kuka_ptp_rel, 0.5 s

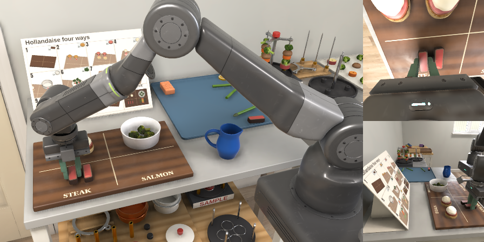R joints -66 67 54 0 59 67, 390 575 40, 0 -1 -100, -1 -100 1, 24. Torso joints 517. Base. Camera -384 551 696, 78 -30 -55, -34 -94 3

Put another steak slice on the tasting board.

PTP_REL {A1 0.11, A2 0.34, A3 0.01, A4 0.00, A5 -0.35, A6 -0.11}
GRIP(23.3)
